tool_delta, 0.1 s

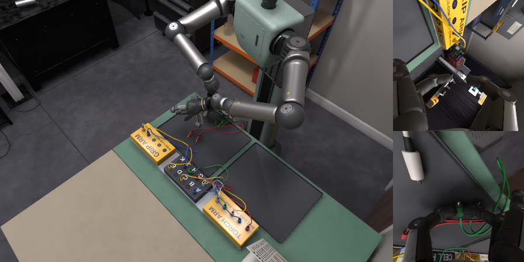R 83 1263 982, 10 96 -26, 99 -9 7, 8, tips 0 -11 128, 23 98 133, 0 14 128, -23 98 133. L -124 1095 912, -90 42 9, -42 -80 -43, 26, tips 0 23 129, 23 -100 131, 0 -21 131, -23 -102 129. Base. Camera 1271, -1 81 59, 100 1 0

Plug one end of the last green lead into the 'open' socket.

R498501492502500500492t500511493i500494505m500483492r500494505 L501500500500500500509t500505500i500497497m500496500r500500500 B500500500
